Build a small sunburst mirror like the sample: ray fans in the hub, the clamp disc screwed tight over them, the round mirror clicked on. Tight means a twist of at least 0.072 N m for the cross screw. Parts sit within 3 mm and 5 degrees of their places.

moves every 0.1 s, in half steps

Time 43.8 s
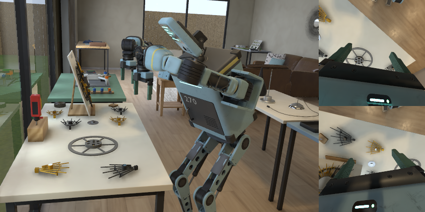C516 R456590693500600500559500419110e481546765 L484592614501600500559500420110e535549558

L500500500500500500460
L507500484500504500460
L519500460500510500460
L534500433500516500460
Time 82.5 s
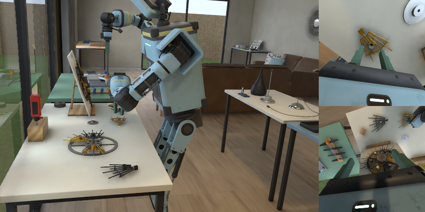C516 R415554751500600500520500402110e472501803 L445637680500600500421500562045e464595606

L501524496501500501500
L501532493
L500532497
L500526500
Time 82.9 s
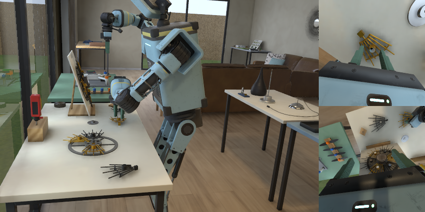C516 R415554750500600500520500402110e472501803 L445643680500600501421499562045e465596605

L500518500
L500510500499500501460
L500506500500502500460
L500502500500502500463
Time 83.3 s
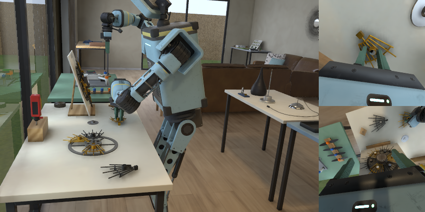C516 R415554751500600500520500402110e472501803 L445646680500600500422499562024e466597605

L499502499500500500500
hold
hold
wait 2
L500474494500502500500
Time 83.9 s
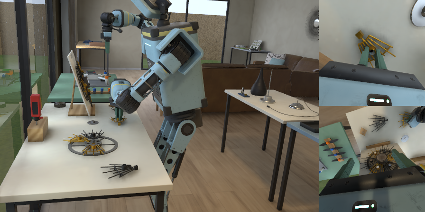C516 R415554751500600500520500402110e472501803 L445645680500600500422500562018e466597605

L500446486500508500500
L496438452500520500500
L493446415500530500500e477460414
L492460390500538500500e478446387
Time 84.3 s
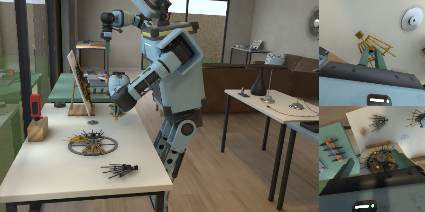C516 R415554751500600499520499402110e472501803 L444634670499600501431499572018e462592595

L492474381499544499500e495448381
L494486380499548499500
L492488379500550500500
L493492377499552501500
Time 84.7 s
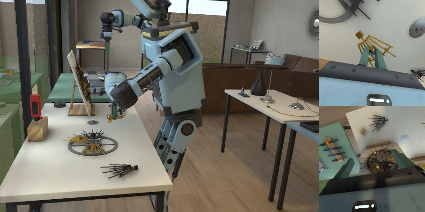C516 R415554751500600499520499402110e472501803 L443629640499600501465499594018e465581569

L493494377499552501500
L492498379499548499500
L492504381499546499500e568464418
L492520387497542500500
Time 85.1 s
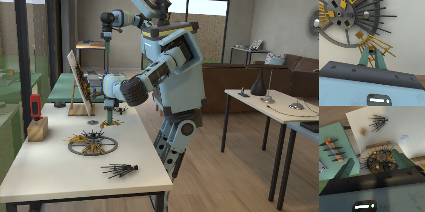C516 R415554751500600499520499402110e472501803 L441630614499600501500499600018e477571548

L497538400499534501500
L497548436499522501500
L498550473500512500500
L498534493500506500500
